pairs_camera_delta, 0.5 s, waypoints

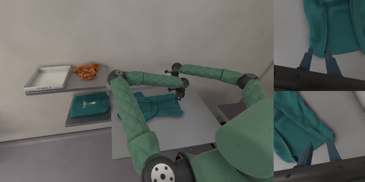R 344 -56 1258, -4 73 69, 31 -64 70, 33. L 338 92 1096, -5 73 69, 31 -64 70, 31. Base. Camera 966, 2 -74 -67

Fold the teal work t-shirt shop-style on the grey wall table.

R: position x=+96 y=+38 z=+59 rotation rx=-0.4 ry=-16.9 rz=-17.7 grip=+3 | L: position x=+88 y=+40 z=+56 rotation rx=+0.0 ry=-16.8 rz=-17.7 grip=+4 | base forward=+0 left=+0 turn_left=+0.0
